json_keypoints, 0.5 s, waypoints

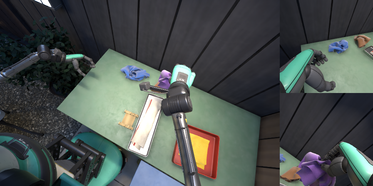R 569 -326 1117, 43 3 -90, 90 7 43, 0, tips 16 37 124, 23 51 126, 5 52 127, -13 47 122, -28 49 109. L 519 143 920, -10 -61 -78, -99 8 7, 65, tips 15 -7 124, 21 -86 125, 4 -86 125, -13 -87 122, -27 -89 109. Base. Camera 238 -305 1560, 41 15 -90, 45 -89 5
{"right": {"points": [518.1, -329.6, 1225.1, 560.3, -327.0, 1112.4, 578.3, -325.5, 1120.9], "thumb": [15.6, 36.8, 124.3], "index": [23.3, 50.5, 125.8], "middle": [4.9, 51.8, 127.2], "ring": [-12.8, 47.0, 122.1], "little": [-27.6, 48.9, 109.4]}, "left": {"points": [531.3, 216.2, 1013.8, 476.7, 146.0, 922.8, 560.8, 139.4, 916.8], "thumb": [14.8, -6.7, 124.0], "index": [20.9, -86.5, 125.2], "middle": [3.7, -86.0, 125.2], "ring": [-12.8, -86.7, 121.8], "little": [-27.4, -88.9, 109.3]}, "base": [0.0, 0.0, 0.000]}

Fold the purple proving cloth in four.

{"right": {"points": [502.5, -249.8, 1232.5, 546.4, -244.2, 1120.5, 564.2, -241.7, 1129.3], "thumb": [17.8, 63.1, 113.0], "index": [18.9, 33.6, 118.0], "middle": [5.2, 41.0, 121.1], "ring": [-12.7, 47.5, 121.9], "little": [-27.7, 49.6, 109.4]}, "left": {"points": [520.4, 210.9, 1014.3, 470.3, 124.0, 936.0, 554.7, 119.8, 932.3], "thumb": [14.9, -6.8, 124.1], "index": [20.9, -86.4, 125.1], "middle": [3.7, -86.2, 125.2], "ring": [-12.8, -86.9, 121.8], "little": [-28.0, -89.6, 109.5]}, "base": [0.1, -0.1, 0.000]}
